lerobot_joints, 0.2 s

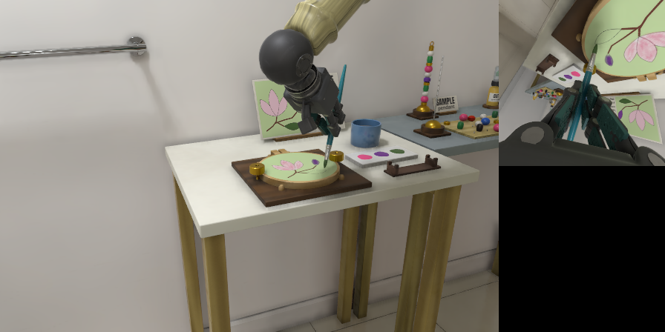R joints 123 23 42 116 90 97 -18, 659 -235 128, 8 -76 -65, 99 11 0, 11. Torso joints 592. Base. Camera 234 450 351, 65 -67 -37, -72 -69 -3
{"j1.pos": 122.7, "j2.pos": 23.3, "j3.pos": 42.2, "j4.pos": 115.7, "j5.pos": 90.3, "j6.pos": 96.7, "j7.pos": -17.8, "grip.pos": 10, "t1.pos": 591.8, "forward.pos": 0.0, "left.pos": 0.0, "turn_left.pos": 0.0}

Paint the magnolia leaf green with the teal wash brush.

{"j1.pos": 122.5, "j2.pos": 23.3, "j3.pos": 42.0, "j4.pos": 115.5, "j5.pos": 90.1, "j6.pos": 96.5, "j7.pos": -17.8, "grip.pos": 0, "t1.pos": 591.8, "forward.pos": 0.0, "left.pos": 0.0, "turn_left.pos": 0.0}
